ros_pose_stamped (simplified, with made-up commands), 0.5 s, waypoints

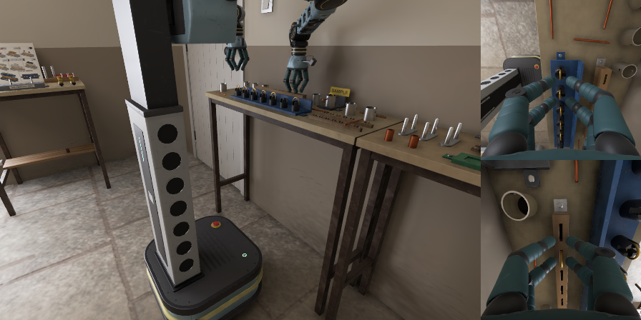R 506 7 882, -1 0 -100, -100 1 1, 14, tips 19 -15 131, 19 15 131, -19 15 131, -19 -15 131. L 387 275 961, 0 -1 -100, 100 -1 0, 13, tips 19 15 131, 19 -15 131, -19 -15 131, -19 16 131. Base. Camera -314 -755 1063, 51 74 -43, 82 -57 -1
right_pose: {position: {x: 0.5055, y: 0.0069, z: 0.8823}, orientation: {x: 0.702, y: -0.712, z: -0.003, w: 0.001}}
right_gripper: {position: 0.0139}
right_thumb: {thumb_x: 0.0186, thumb_y: -0.0153, thumb_z: 0.1312}
right_index: {index_x: 0.0186, index_y: 0.0148, index_z: 0.1314}
right_middle: {middle_x: -0.0186, middle_y: 0.0150, middle_z: 0.1308}
right_ring: {ring_x: -0.0186, ring_y: -0.0147, ring_z: 0.1308}
left_pose: {position: {x: 0.3871, y: 0.2754, z: 0.9606}, orientation: {x: 0.711, y: 0.704, z: -0.001, w: 0.003}}
left_gripper: {position: 0.0134}
left_thumb: {thumb_x: 0.0185, thumb_y: 0.0149, thumb_z: 0.1312}
left_index: {index_x: 0.0186, index_y: -0.0147, index_z: 0.1310}
left_middle: {middle_x: -0.0186, middle_y: -0.0147, middle_z: 0.1313}
left_ring: {ring_x: -0.0186, ring_y: 0.0155, ring_z: 0.1314}
base: {forward: 0.0000, left: 0.0000, turn_left: 0.000}

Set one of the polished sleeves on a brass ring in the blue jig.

right_pose: {position: {x: 0.5052, y: 0.0069, z: 0.8814}, orientation: {x: 0.702, y: -0.712, z: -0.003, w: 0.000}}
right_gripper: {position: 0.0019}
right_thumb: {thumb_x: 0.0186, thumb_y: -0.0103, thumb_z: 0.1312}
right_index: {index_x: 0.0186, index_y: 0.0088, index_z: 0.1314}
right_middle: {middle_x: -0.0186, middle_y: 0.0110, middle_z: 0.1308}
right_ring: {ring_x: -0.0186, ring_y: -0.0107, ring_z: 0.1308}
left_pose: {position: {x: 0.3872, y: 0.2755, z: 0.9605}, orientation: {x: 0.711, y: 0.704, z: -0.001, w: 0.003}}
left_thumb: {thumb_x: 0.0185, thumb_y: 0.0146, thumb_z: 0.1312}
left_index: {index_x: 0.0186, index_y: -0.0147, index_z: 0.1315}
left_middle: {middle_x: -0.0186, middle_y: -0.0146, middle_z: 0.1313}
left_ring: {ring_x: -0.0186, ring_y: 0.0159, ring_z: 0.1312}
base: {forward: 0.0000, left: -0.0002, turn_left: 0.000}
